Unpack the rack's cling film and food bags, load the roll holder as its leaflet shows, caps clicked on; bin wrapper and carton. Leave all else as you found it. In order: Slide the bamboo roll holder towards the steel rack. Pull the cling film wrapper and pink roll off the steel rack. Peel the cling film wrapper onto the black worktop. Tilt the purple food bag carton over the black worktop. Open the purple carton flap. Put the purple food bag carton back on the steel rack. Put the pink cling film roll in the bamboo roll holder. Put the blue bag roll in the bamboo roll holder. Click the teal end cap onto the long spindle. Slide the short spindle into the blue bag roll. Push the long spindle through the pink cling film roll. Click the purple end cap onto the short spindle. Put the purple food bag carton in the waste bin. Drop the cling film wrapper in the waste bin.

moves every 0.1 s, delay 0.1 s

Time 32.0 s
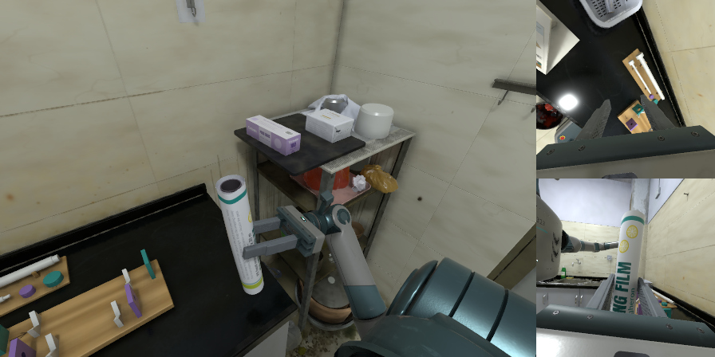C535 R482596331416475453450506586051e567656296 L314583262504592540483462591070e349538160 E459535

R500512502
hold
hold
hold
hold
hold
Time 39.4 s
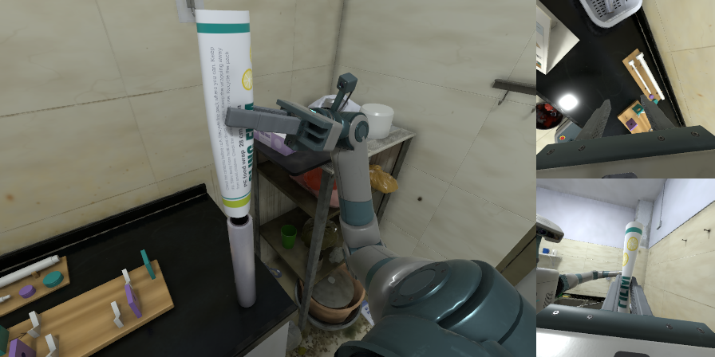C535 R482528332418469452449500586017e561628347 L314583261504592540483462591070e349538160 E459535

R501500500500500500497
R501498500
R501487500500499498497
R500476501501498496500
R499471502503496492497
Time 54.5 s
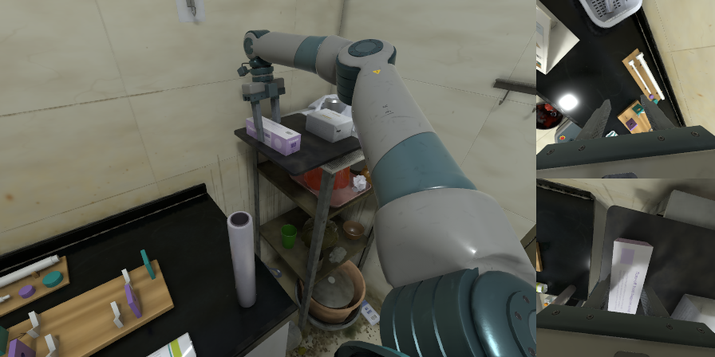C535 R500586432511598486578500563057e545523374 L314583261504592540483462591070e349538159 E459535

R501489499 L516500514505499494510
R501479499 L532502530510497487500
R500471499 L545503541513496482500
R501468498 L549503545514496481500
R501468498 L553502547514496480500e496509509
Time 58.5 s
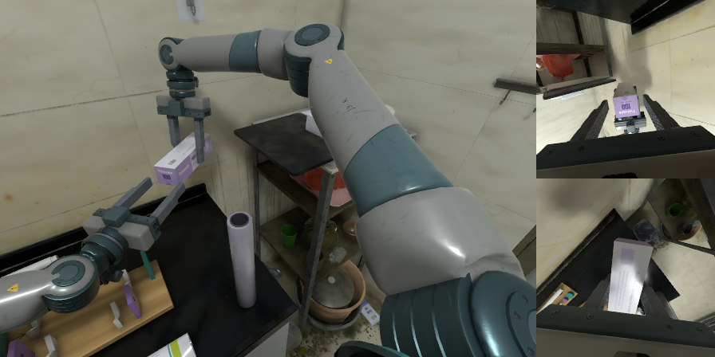C535 R442588400496598483597500477057e520517369 L436587372523499597403500523080e359565250 E459535

hold
hold
L500498499500500500497
L500498499500500500496
L500499499500500500497
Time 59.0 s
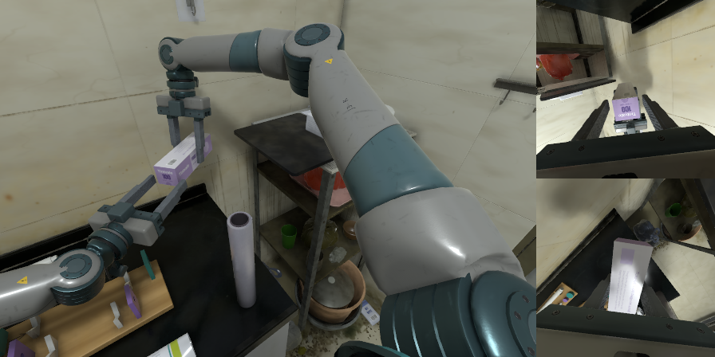C535 R442588400496598483597500477057e520517369 L436587374523499597403500523076e361565252 E459535

hold
L500499498500500500497
hold
L500498498500500500497
hold
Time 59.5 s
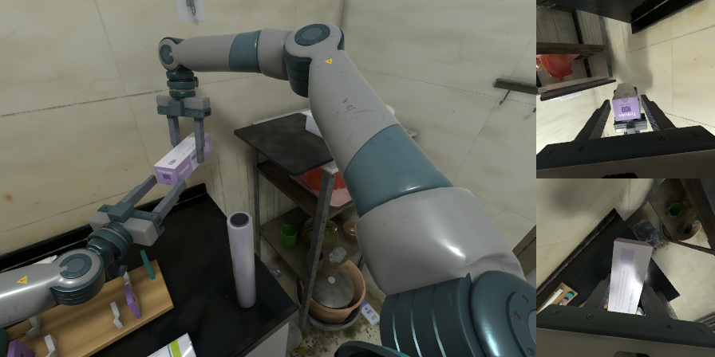C535 R442588400496598483597500477057e520517369 L436588374523499597403500523068e361565252 E459535

L500499499500500500497
hold
L500499499500500500497
hold
L501498498501500500497
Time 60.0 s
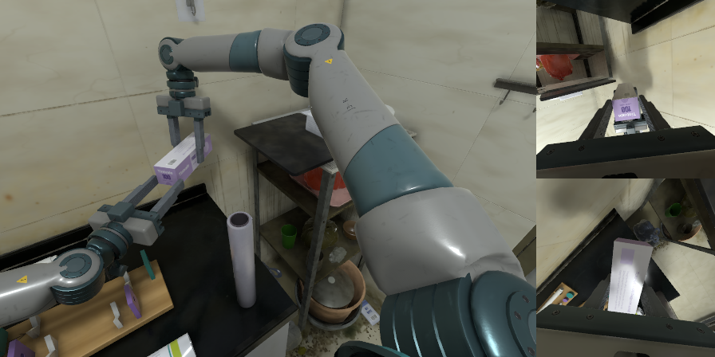C535 R442588400496598483597500477057e520517369 L436588374523499597403500523062e361565252 E459535

hold
L500499498500500500497
hold
hold
L500499499
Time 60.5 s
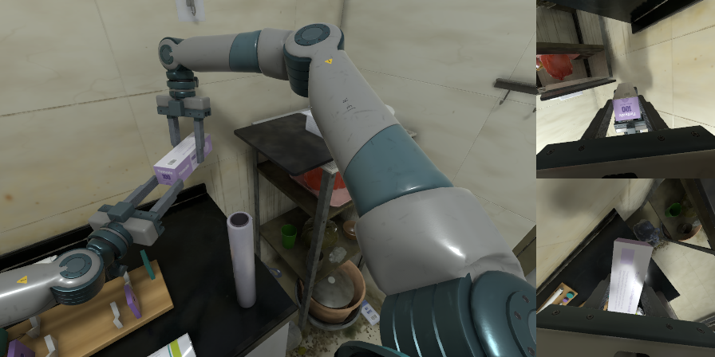C535 R442588400496599483597500476057e520517369 L436588374523499597403500523057e361565252 E459535

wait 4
L499498498
hold
hold
hold
L498497490
L496495482
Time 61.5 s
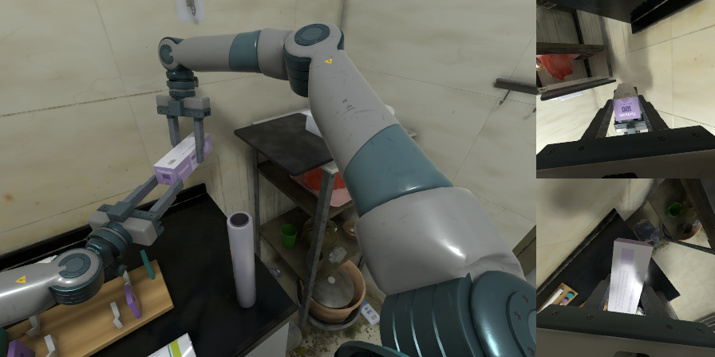C535 R442588399496598483597500476057e520517369 L436587374524499597403500524057e361564252 E459535

L495490477
R500499499500499500500 L495486476e490489485
L496482479e491487486
L497480483e491484487
L497476488e494482491
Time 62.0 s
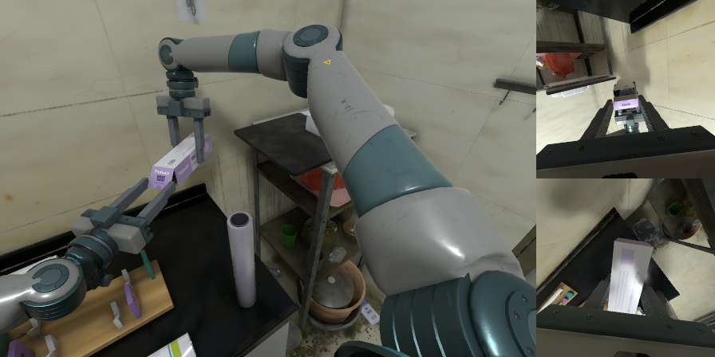C535 R442588400496598482597499477057e520518369 L434583366523500597403500523058e357561247 E459535

L499475492
L500473497
L501472502
L502474507
L503478510501500500526
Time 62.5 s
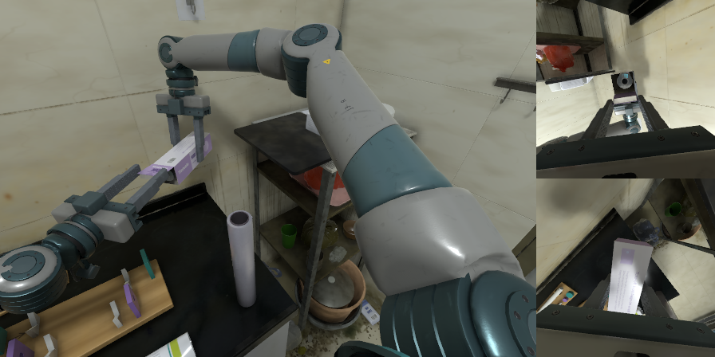C535 R442587400497598482597499477057e519518369 L433572364524499597403500524058e356551245 E459535

L503486508
L502492504
hold
hold
hold
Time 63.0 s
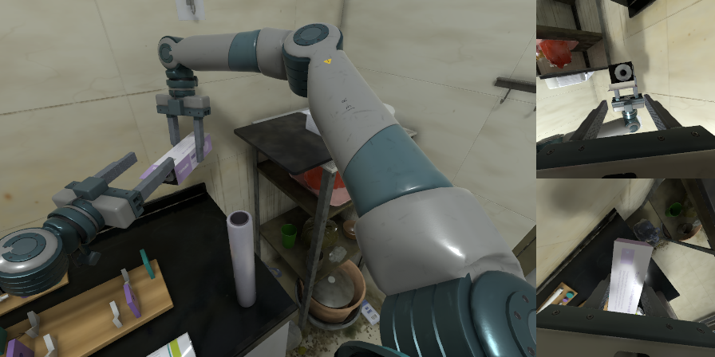C535 R442587400496598483597500477057e519517369 L434567367524499597403500524084e357546247 E459535

R504521501501500500500 L496499481
R508544506503499500500e502519509 L491500463
R509561514504498499500e499528510 L487500449500501501500
R507563522504498500500e493532509 L486499445500502502500
R505563529504498500500 L484499444500506506500
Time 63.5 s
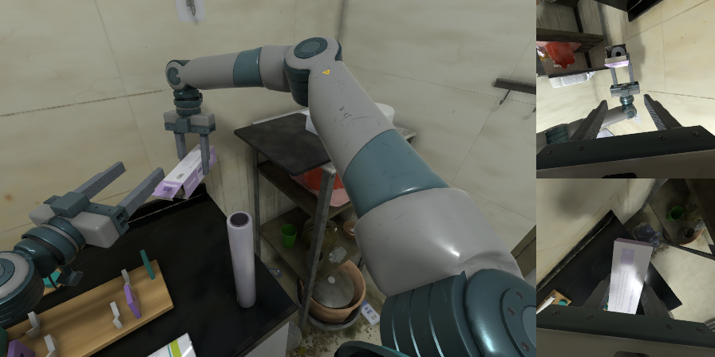C535 R444603403497599486598500478057e521523371 L431568355524499597403499524084e353547239 E459535

R503563533504497500500 L481498444499510510500
R499562533505497499500 L474497443499513514500
R495560528506496499500 L469496442499514516500
R492547516510497498500 L464496442499514517500
R492531503514497497500e491511498 L461496443499513517500
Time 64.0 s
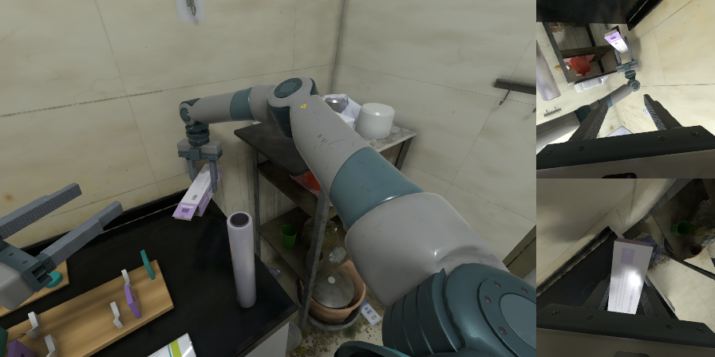C535 R444630416499600491598499482057e514540373 L421567332538505592409484538084e344543209 E459535

R493514493518498497500e501497500 L459496444499512517500
R496504488520499498500e506492502 L458496444498510517500
R497498487520500498500e506488500 L456497446498509517500
R498495486520500498500e502488499 L456497447498509517500
R499493486519500497500e499491498 L454497448498509517500
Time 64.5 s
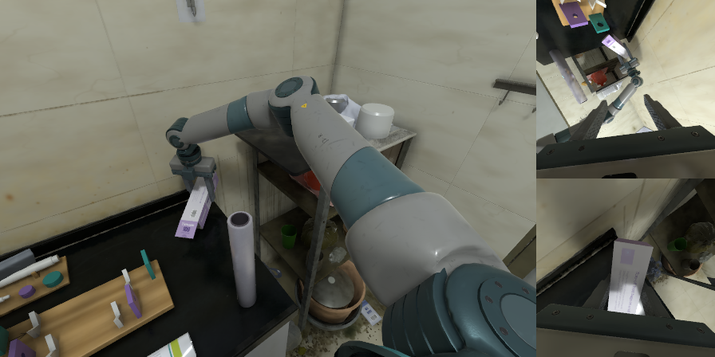C535 R442636414504598518599499484057e514540374 L403566309549517585423464552084e344545174 E459535

R498490485519499497500e497494498 L454497447498509518500
R498487484519500497500e494498498 L454497447497509518500
R498484484520500497500 L455497447497509519500
R498482484520500498500 L455497447496509520500
R498481484520500497500e483495494 L455498447496508521500
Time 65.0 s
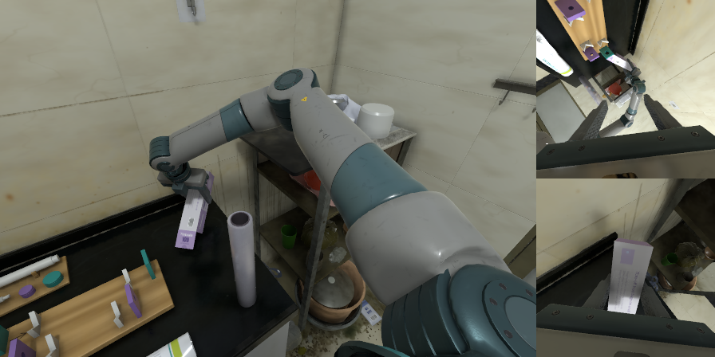C535 R441631408508589546599499484057e514536373 L383565287553533578442447562084e351549151 E459535

R498481484520500497500e480501494 L455499448495508521500
R499481484520500497500e477502493 L459499452495508521500
R499481485520500497500 L471499466496506515500
R499480485520500497500
R499480483520500497500
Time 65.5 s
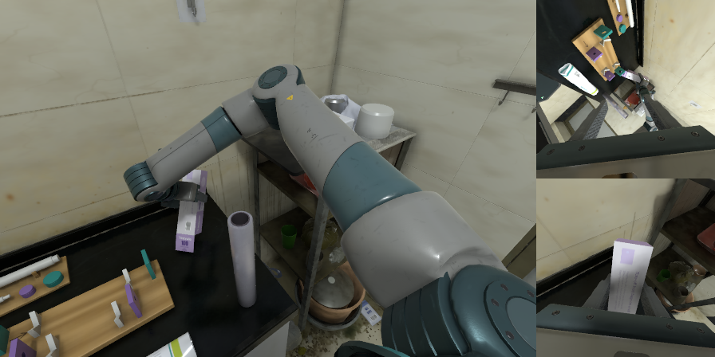C535 R440623401511571570599500484057e506534371 L367565269549551571464438570084e356549141 E459535

R498480482520500497500
R498480481520500497500 L501499499
R498480479520500496500
R499482477520501496500e459503478
R498482476520501497500 L502499500
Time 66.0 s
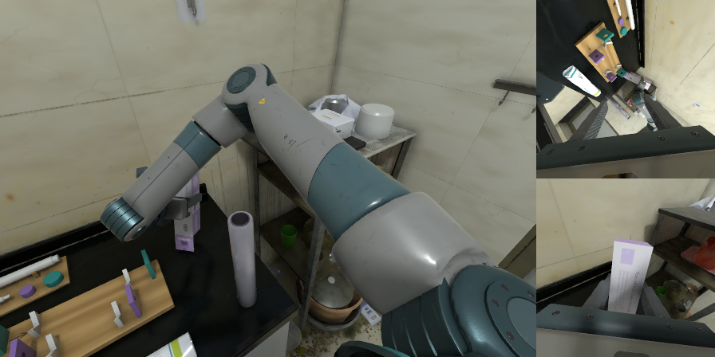C535 R438615393514547587599500485057e493533365 L366565268549552570465438570084e356549141 E459535

R498482476520500497500
R498480477518500497500
R499476481515500498500
R499470486511500499500e480488482
R500464491e490475485
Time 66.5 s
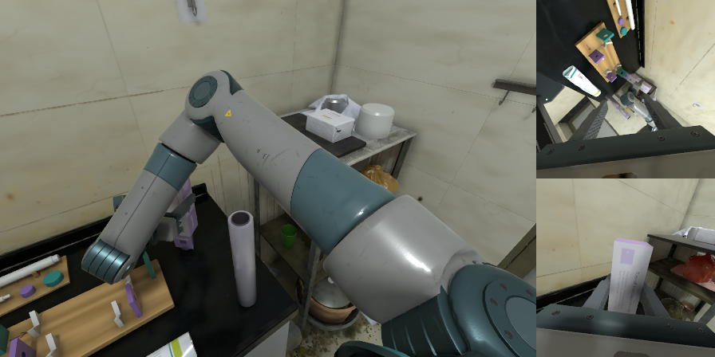C535 R437607384515523596599500485057e479534356 L366565268549552570465438570084e356549141 E459535

R501459495503501499500e498469489
R502457498e506467493
R501456500e507462491
R501456501500500500500e509461490
R501455500e510463490
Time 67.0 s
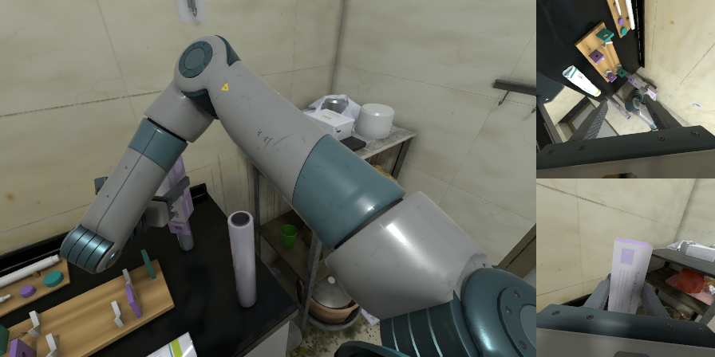C535 R437590382516519597599500484057e478521352 L366565268549552570465438570084e356549141 E459535

R502455499e513467492
R502455500e514469493
R502455500e513467490
R502455500e510461482
R501455500e510462480
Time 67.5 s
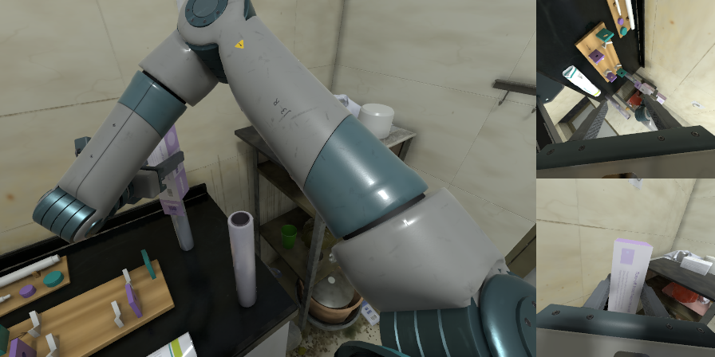C535 R437571383516519597599500484057e484506348 L366565268549552570465438570084e356549141 E459535

R501457499e512468483
R502469500
hold
hold
hold
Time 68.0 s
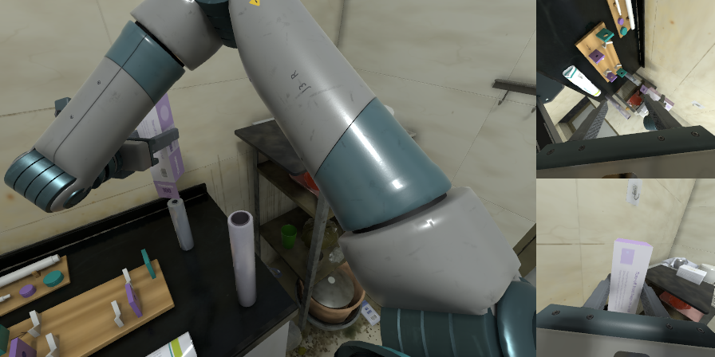C535 R437557383516519597599500484057e489493343 L366565268549552570465438570084e356549141 E459535

hold
hold
hold
hold
L503498501
hold
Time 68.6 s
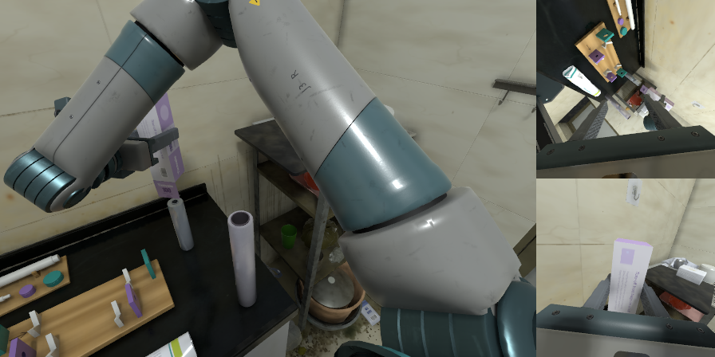C535 R437557383516519597599500484057e489493343 L366565268549552570465438570084e356549141 E459535

L503499501
R502499500
L502499500
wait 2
R509497507492500501500
R517494514484499501500
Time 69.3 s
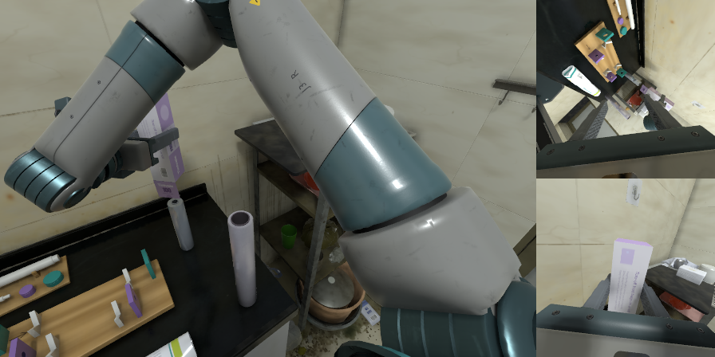C535 R437557383516519597599499484057e489493343 L366565268549552570465438570084e356549141 E459535

R527491521478499501500
R533491525476499501500e566488524
R538492527475499501500e571493524
R541493529475499502500e573499523
R545495530476499502500e575506523
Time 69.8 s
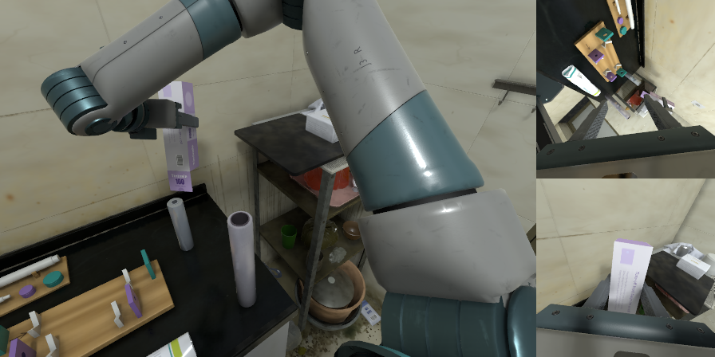C535 R448555392514549586599496486057e512489351 L366565268549552570465438570084e356549141 E459535

R548496531476498502500e573512521
R550498532476498502500e569517518
R552500532476499502500e564521515
R552503531476499502500e557524513
R552505530476499502500e550525511
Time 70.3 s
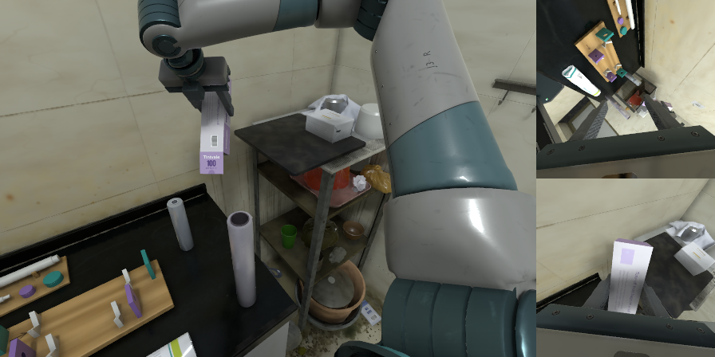C535 R469554406511577563599494490057e543493359 L366565268549552570465438570084e356549141 E459535

R551508529476499502500e542526510
R551510528476499502500e534525509
R549513526476499502500e526525509
R548515525476499503500e519525509
R545519522476499503500e511525510
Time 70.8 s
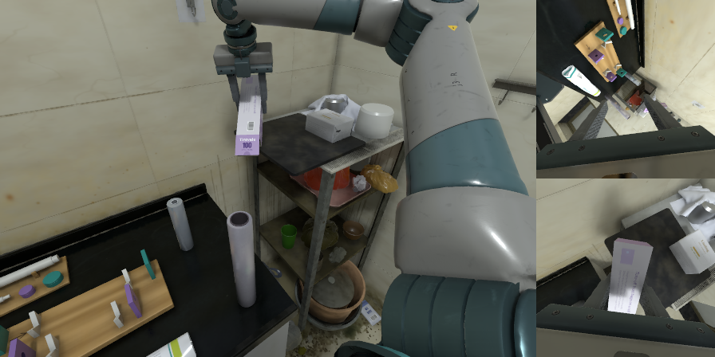C535 R489558418507595532600494494057e562504363 L366565268549552570465438570084e356549141 E459535

R543522520476499503500e504524511
R540524517476499503500e497523512
R537527515477499503500e491523512
R531529511479499503500
R525530508483500503500
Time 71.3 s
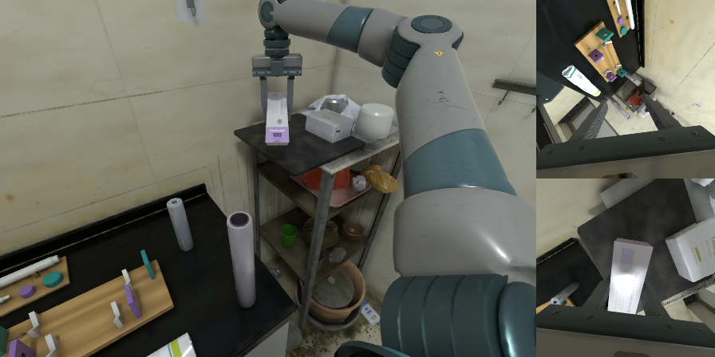C535 R507569426502600496600498497057e565514368 L366565268549552570465438571084e356549141 E459535

R516530505489500502500
R510529502494500501500
R505529500497500500500
R502527499
R501518499
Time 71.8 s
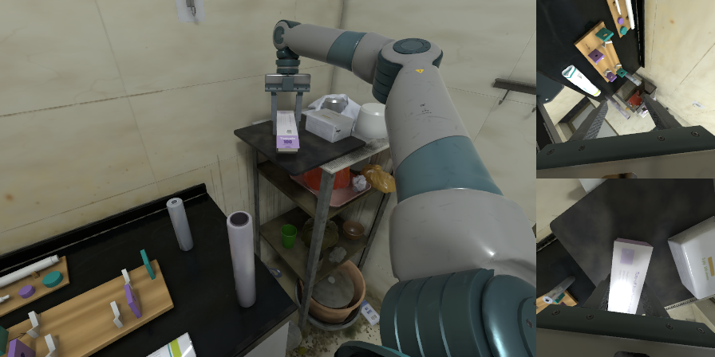C535 R512581428500598482600500497057e563523371 L366565268549552570465438571084e356549141 E459535

R500509499500500500521
hold
hold
R501499499
hold
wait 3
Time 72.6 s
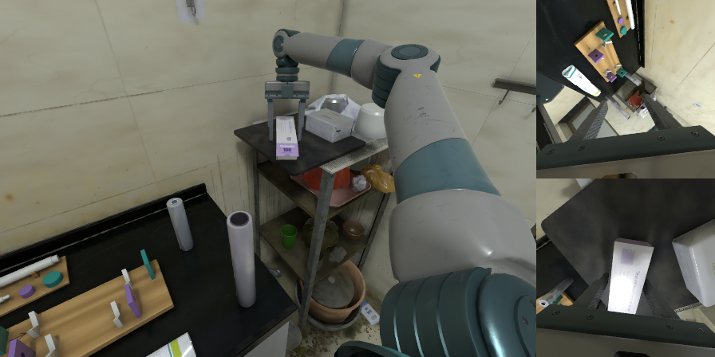C535 R512585428500598481600500497078e563525372 L366565268549552570465438571084e356549141 E459535

R500499498
hold
hold
hold
R501489499 L519507510495500499503
R501480499e492489499 L537514521490500498500
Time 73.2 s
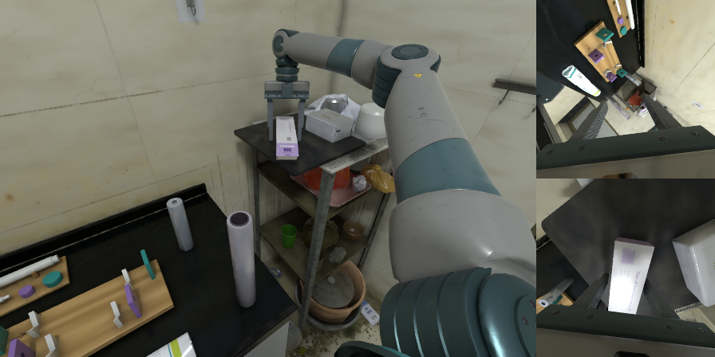C535 R512585427500598481600500497078e563525372 L366565268549552570465438571084e356549141 E459535

R500473500 L551521530487501496500
R500472500 L554523533488501495500
R500472499 L555525532489501494500
R500472499501500501500 L555525531491500493500
R500473499502500502500 L555526531492500492500e485495546
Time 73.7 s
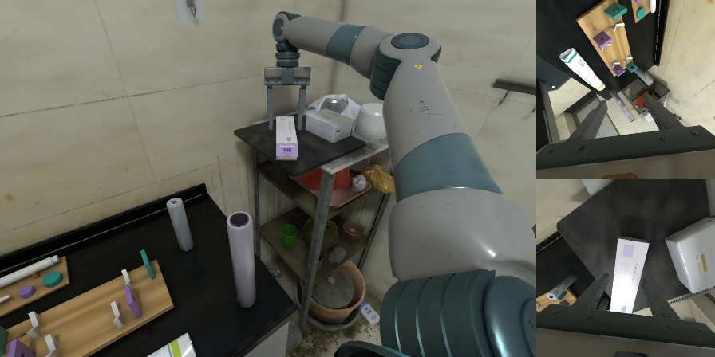C535 R512575427500598481600500497078e561521371 L387575281553560559463454581087e350546155 E459535

R499475500504500503500 L554527531493500492500e487494550
R498478500505499505500 L554527531493501491500
R496480501507499507500e513493495 L553527531494501490500
R495481501507500509500e517494494 L554527531495501489500
R494481501508500510500 L554527531496501489500
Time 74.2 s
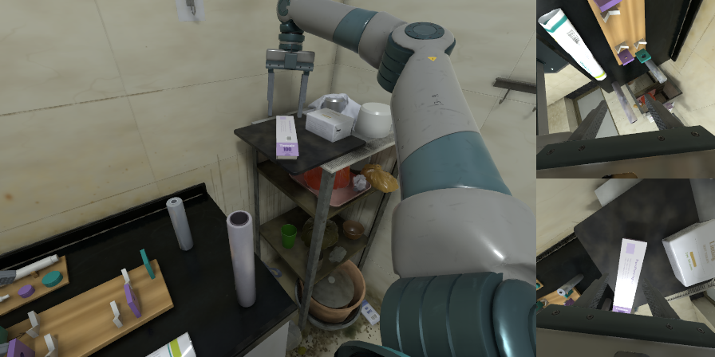C535 R511565428493599488600507498078e564517369 L410586295562559552458468585087e344544176 E459535

R492482500508500510500 L554528530497501488500
R491482499508500510500 L553528530497501487500
R490482499507500510500 L553528530498501485500
R489482499507499510500 L553527530498502484500
R489482498507499510500 L554527530499502483500
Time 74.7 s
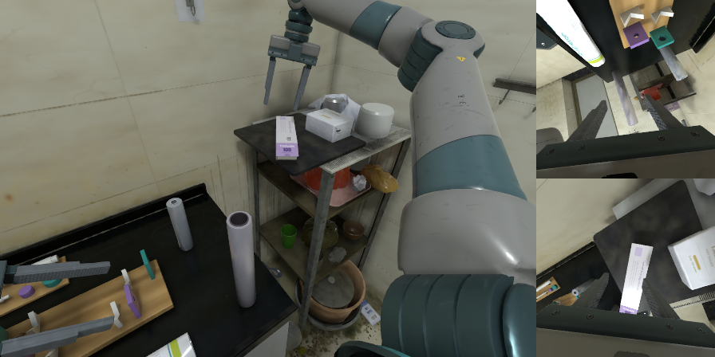C535 R507558429479598499598521500078e573516366 L433599308573549547456481588087e342551200 E459535

R488482497507499510500 L554526529500503482500e514562551
R488483497507500510500 L553525527501503480500
R488483496507500510500 L551523526501504479500
R488484496507500511500 L548521523502504478500
R489484495507500510500 L543517520502504478500
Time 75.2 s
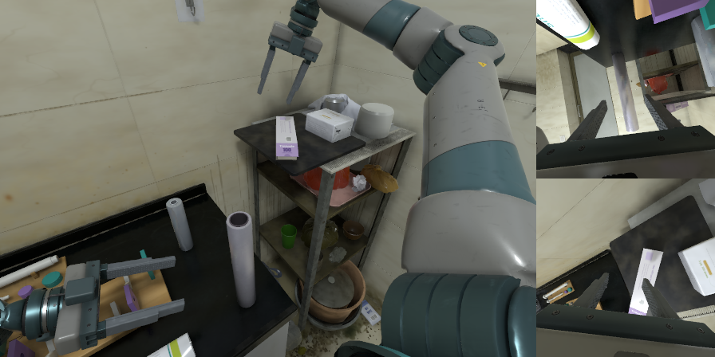C535 R502551428465593509594535504078e580518363 L456610320586527542458495590087e348578221 E459535

R493489496504500507500 L529511513502502484500
R496493497
hold
hold
hold
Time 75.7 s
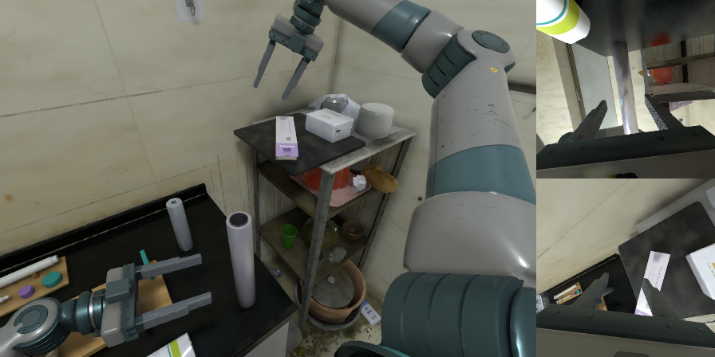C535 R499548428458590514591542505078e584519362 L465614325591511540460500592087e358602226 E459535

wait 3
L499500498
hold
R499499498 L499500498
hold
hold
